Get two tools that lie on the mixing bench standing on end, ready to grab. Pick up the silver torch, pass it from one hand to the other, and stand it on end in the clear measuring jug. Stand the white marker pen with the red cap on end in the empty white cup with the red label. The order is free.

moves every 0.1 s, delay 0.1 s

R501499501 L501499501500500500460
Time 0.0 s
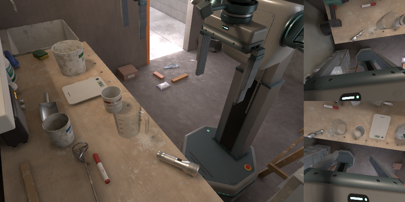C541 R479584449500600500447500585128e482531533 L540583359500600500447500585128e619530329

L499504501500502500460
L497513501500505499460
L493528501500511499471
L489542501500517498500
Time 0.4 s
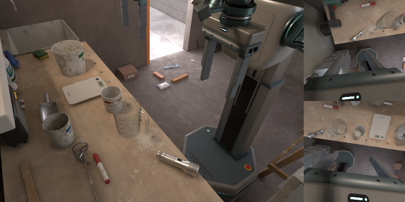C541 R479584449500600500447500585128e482531533 L540585360500600500449500586069e618531329

L486553500500521498500
L484559500500523497500e475529496
L484561500500524497500e474530497
L484562501500524497500e472530499
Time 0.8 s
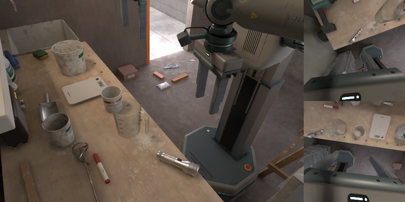C541 R479584449500600500447500585128e482531533 L535602359503600500469501595063e613538327

L484562501500525498500e473532499
L484562501500525498500
L484562500500525498500
L484562500500524498500
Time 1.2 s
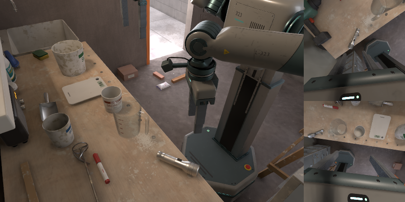C541 R479584449500600500447500585128e482531533 L530621359506600499496502600063e605547327

L485562499499524497500
L485562500499524497500e473535506
L486562500499524497500e473533508
L486562500500524498500e474532509
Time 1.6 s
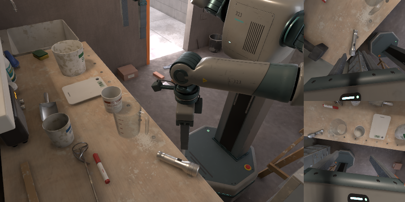C541 R479584449500600500447500585128e482531533 L524641359510599496522501598063e597558328

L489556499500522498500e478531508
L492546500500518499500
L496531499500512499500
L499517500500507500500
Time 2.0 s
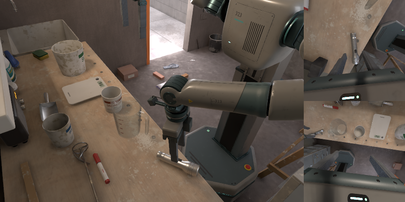C541 R479584449500600500447500585128e482531533 L521658359511599494543500590063e590568330

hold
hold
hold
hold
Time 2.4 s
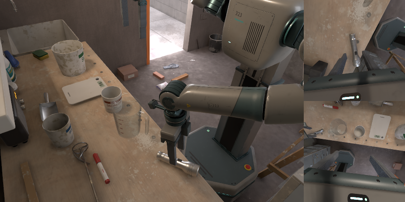C541 R479584449500600500447500585128e482531533 L520661359511599494547500588063e589570330

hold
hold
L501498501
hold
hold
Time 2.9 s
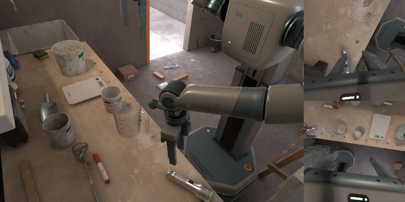C541 R479584449500600500447500585128e482531533 L520661358511599494547500588063e589570330

hold
L502499499
L504499492499501499500
L508499482499502498500
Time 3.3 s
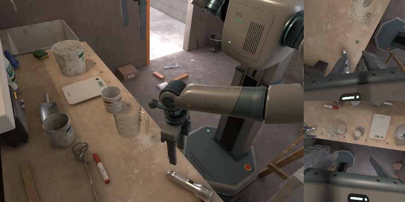C541 R479584449500600500447500585128e482531533 L520661358511599494547500588063e589570330

L513501467498504497500
L518504454498506496500
L521511448497507495500e517505491
L521518449497506495500e513508493
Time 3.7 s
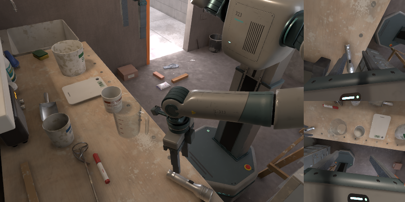C541 R479584449500600500447500585128e482531533 L523661351513599492550500587063e592571329

L516528464e507515496
L511535479e501519499
L507533491499501499500
L504526497
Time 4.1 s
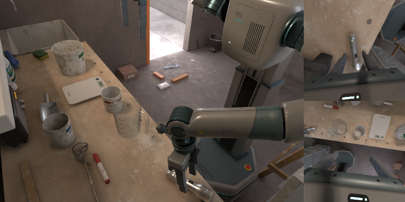C541 R479584449500600500447500585128e482531533 L529670337517598489554500584063e596574327

L502514500
hold
hold
hold
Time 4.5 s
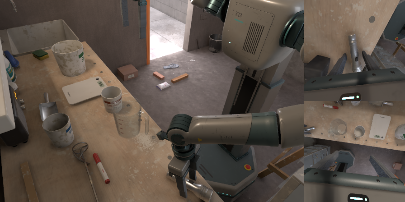C541 R479584449500600500447500585128e482531533 L529676337518598489555500584063e595578327

hold
L501499500500500500460
L501499500500500500460
L501499500500500500460
L501499500500500501471
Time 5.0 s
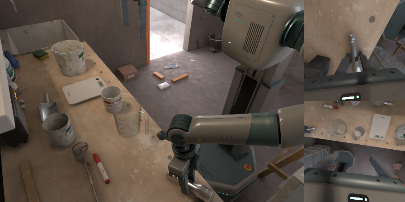C541 R479584449500600500447500585128e482531533 L530676337518598489555500584029e595578327

hold
L501499501
hold
hold
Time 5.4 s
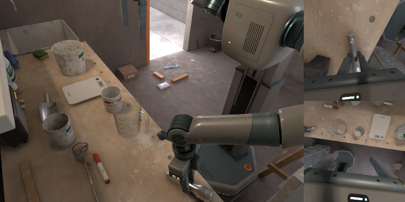C541 R479584449500600500447500585128e482531533 L529676336517598489555500584029e596578327

R500499494498501500460 L501490501
R498499485496501499460 L499480503501501501500
R496499472493502498460 L490466511505501506500
R494500462491503497475 L480457522509503511500
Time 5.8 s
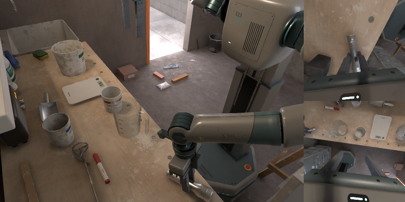C541 R478584446501600498448502585080e482531532 L529673337516598489555500583029e596577326

R492501455489504496500 L471453533513503516500e514487494
R492501451488504496500 L465453541516504519500e512488495
R491502450488504496500 L461455545517504520500
R491502450487504496500 L459457547517504521500
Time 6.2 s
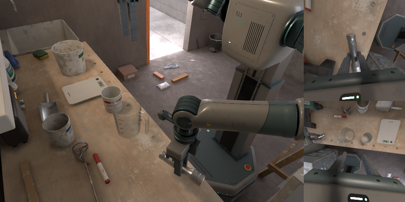C541 R476584433505599487451514586065e481533526 L520659346500600502558498581029e601572324

R491503449487504496500 L458457548517504521500
R492504450487504496500e496513474 L458458549517504521500
R493508451487504497500 L459458548517504521500
R494509453488504497500 L459458549518504521500e499510500
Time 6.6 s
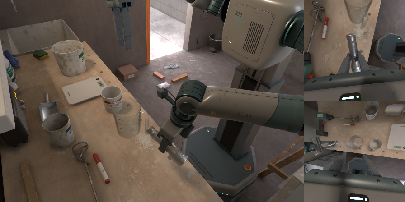C541 R473585417509596474456527586065e479537518 L507647361478596520562497578029e603572323

R496512462490504497500 L459458549518504521500e497512501
R498511473492503498500 L458457549517504521500e494513502
R500509485 L458458549517504521500e490516504
L458457549517503521500e486519506
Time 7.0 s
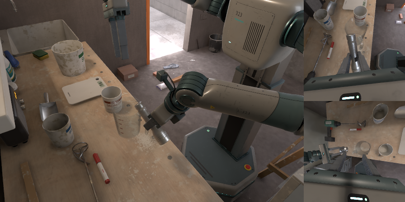C541 R471589405511593464460537584065e478541512 L494634375460583538566498575029e603575323

R501500499498500500500 L459458550517503521500e485523507
L460459548517503521500e482526509
L466464541514503518500e483523509
L474472531511502514500e486520508
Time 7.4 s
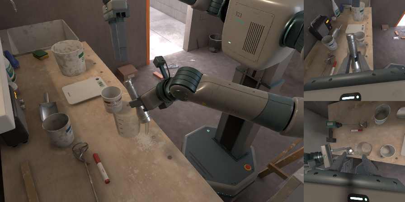C541 R471590404511592462460539583065e478543512 L481622390445565553569499572029e599580325

L484482520507502509500e490515506
L493490510504501505500e493508504
Le497506502
hold
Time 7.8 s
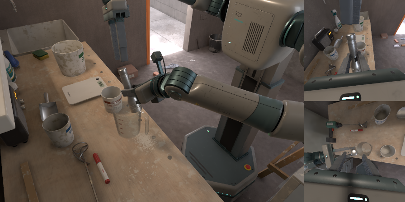C541 R471590404511592462460539583065e478543512 L475616396440554559571501571029e596585327

hold
L501498501
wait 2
L501498502
R502498502
hold
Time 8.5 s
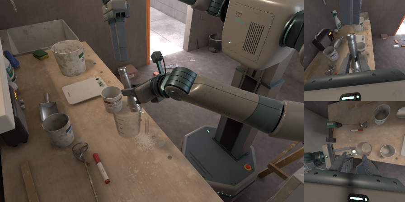C541 R471590404511592462460539583065e478543512 L475616397440554559571501571029e595585327

hold
hold
hold
R502508497
R503519492
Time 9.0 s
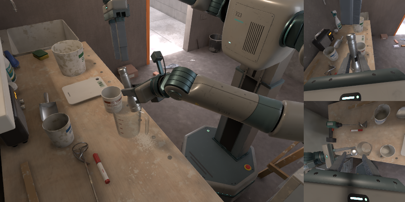C541 R471590404511592462460539583065e478543513 L475616397440554559571501571029e595585327

R505532487
R506539484
R506535485
R505527489
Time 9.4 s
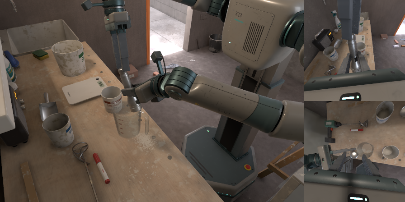C541 R472599400511592462460539583065e477547510 L475616397440554559571501571029e595585327

R504515494
hold
hold
hold
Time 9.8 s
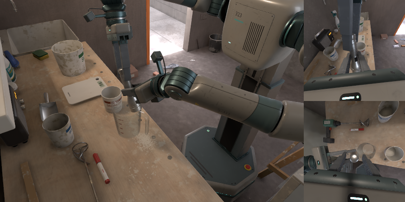C541 R473605397511592462460539583065e476550508 L475616397440554559571501571029e595585327

hold
R501499501500500500460
R501499501500500500460
R501499501500500500460
R501499501500500500468
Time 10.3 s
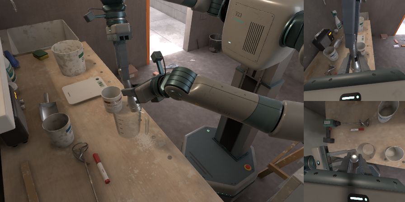C541 R473605397511592462460539583029e476550508 L475616397440554559571500571030e595585327

hold
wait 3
L501498501500500501526
hold
R501498501
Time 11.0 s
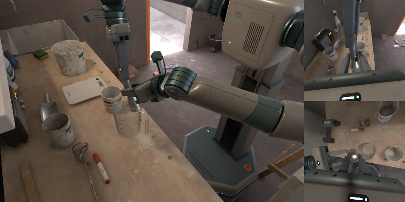C541 R473605398511592463460539583029e476550508 L475616397440554559571501571050e595585327

L501500502500500500500
hold
hold
hold
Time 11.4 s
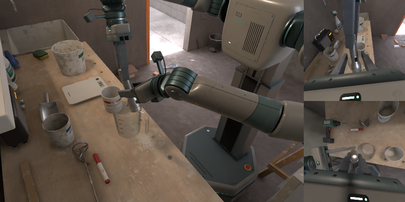C541 R473605397511592463460538583029e476550507 L475616397440554559571501571055e595585327

hold
L507494495
L513489488
R501497502501500501500 L517488476498500499500
R501496502502500503500 L517493465495501498500
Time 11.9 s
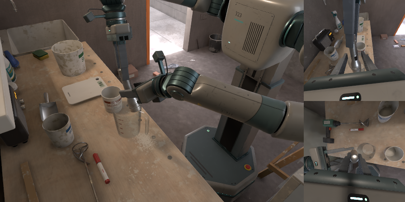C541 R473605398511592463460538583029e476550508 L477614395440554559571501571055e597585326

R500493504506499506500 L506511456491502495500e504494498
R499491505509498510500e509480482 L493531451487503493500
R498489508512498512500e513472478 L482546449484504492500
R498490509514498514500e514473476 L477554449483504491500
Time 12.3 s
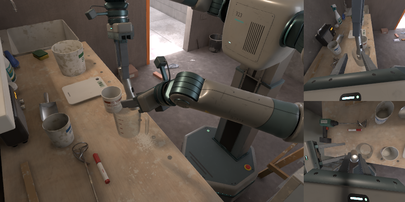C541 R473603398505595469457530585029e477547505 L478618381444562555572504569055e600583325

R498495510515498515500e514477474 L475556450482504491500
R498501509514497515500e513483473 L476556452482504492500
R498505507512497513500 L480548459484503493500
R498506505509498510500 L484538468487503494500
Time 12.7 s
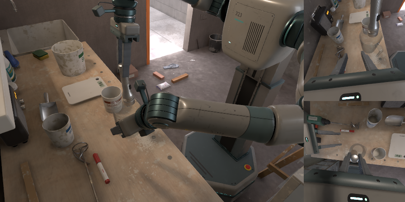C541 R472602401490598484451509587029e482539498 L470636366453576545576509564055e589584330

R500503503506499506500 L490523481
L495511491
hold
R501499502
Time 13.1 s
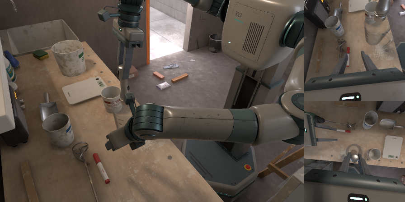C541 R471604401483598490450500587029e484536494 L467644359457581540578511562055e582585335

hold
hold
hold
hold
R499506503 L499502497498500499489
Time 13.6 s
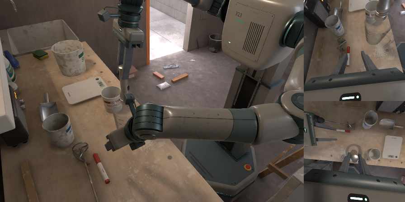C541 R471604401483598490450500587029e484537494 L467644359457581539578511562055e582585335

R497515504 L497507491496501499500
R497529504 L493515484493502497500
R498540503 L489522478491503496500
R500548502 L487527475490503495500
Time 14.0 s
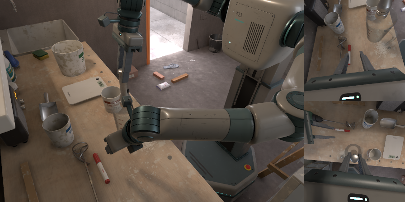C541 R470610402483598490450500587029e483539494 L466647356459584536579512560044e579586337

R501552502 L486530475489503495500
R501552501e493528494 L487532479489503495500
R501552501e494528493 L490532484489503495500
R502549501 L493525491
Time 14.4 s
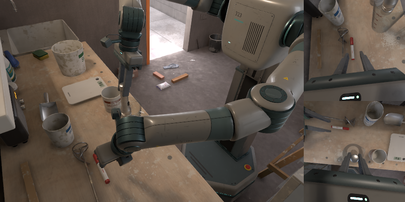C541 R470626402483598490450500587029e480547494 L461656348465589529582514556044e570588345

R502544501 L497517495494501498500
R502537501
R502530501
R502522501
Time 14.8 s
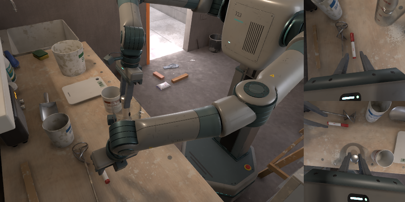C541 R470640402483598490450500587029e479554493 L459662346468592524583515554044e563590352

R501514501
R501507501
hold
hold
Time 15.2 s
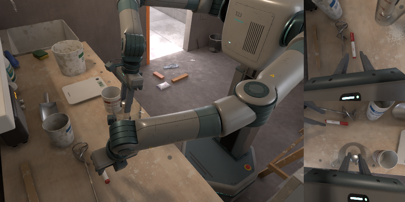C541 R470645402483598490450500587029e478558492 L459662346468592523583515554044e563590352

R501500501
hold
hold
L502499502
R501499501
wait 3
R501498501
hold
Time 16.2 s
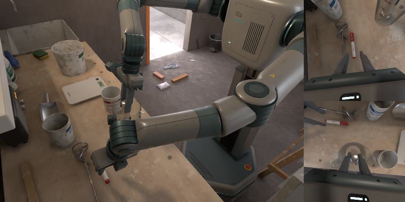C541 R470645402483598490450500587029e478558492 L459662346468592523583515554044e563590352

hold
hold
R501498501500500500526
R501499501
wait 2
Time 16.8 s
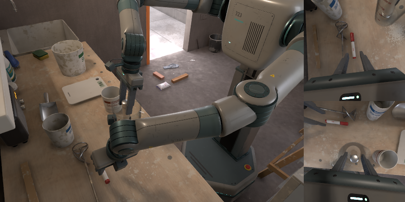C541 R470645402483598490450500587055e478558492 L459662346468592523583515554044e563590352

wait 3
R502491501 L501503502
R502480502 L500509502
R501462504 L499517503500499499500
R497449507 L497523503
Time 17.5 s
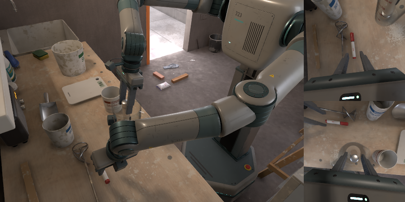C541 R470643402483598490450500587055e478557492 L459663346468592523583515554044e563590352

R483445514 L496525503
R468447520 L497525504
R462458522 L498520503
R466469519 L499514503
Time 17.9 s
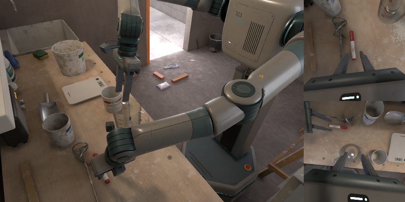C541 R466628405483598490450500587055e479549497 L457671346469592524583514554044e558595359

R478482513
hold
R497496503
L505498502
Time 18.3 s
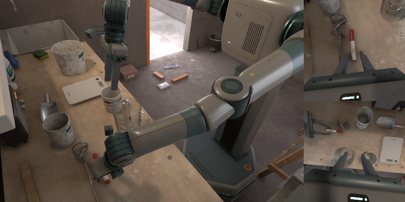C541 R457620410484598490450500587055e478547502 L456675346469592523583514555044e554597365

hold
hold
hold
hold
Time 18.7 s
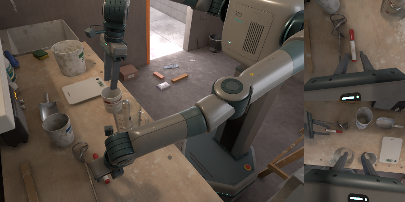C541 R457620410483598490450500587055e478547502 L456675346469592523583514554044e554597365

hold
L504498502500500501460
L504498503500500501460
L505498502500500501461
hold
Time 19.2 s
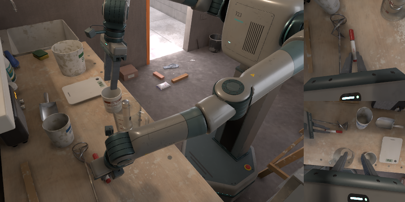C541 R457620410483598490450500587055e478547502 L456675347468592523583515554016e555597364

hold
hold
hold
hold
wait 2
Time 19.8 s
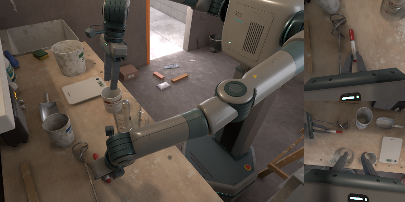C541 R457620410483598490450500587055e478547502 L456675346468592523583515554016e556597363

R496496503 L502491507
R490492505 L499483513499501500500
R481486510 L496473519494504501500
R474482514 L495466524490508503500
R468479517e500496506 L495463526485512504500e509473483
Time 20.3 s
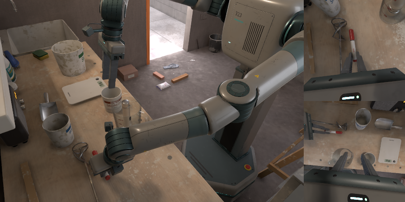C541 R454618411483598490450500587055e478547503 L455672349468592522583516553016e557595361

R466478518 L494462528483514505500
R465477518 L494464528481515506500
R465477519 L494465528481516506500
R466478518 L494466529480516506500
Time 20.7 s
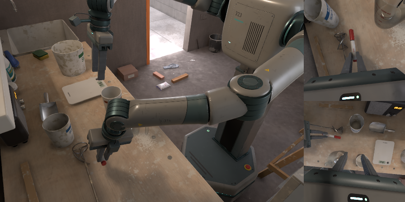C541 R444612416484598490450500587055e478545506 L452660357466593510588528538016e561586354

R470480515 L494466530480516505500
R479486511 L494466531480516506500
R488491507 L495467532481516505500e491471511
L496468533480516506500
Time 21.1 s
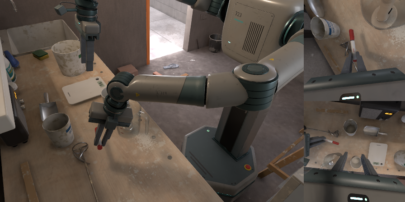C541 R434606421484598490450500587055e478544507 L450650366461592496591539515016e560577354

L496469533480516506500
L497470534480516506500
L497471535480516505500
L498472537480516505500
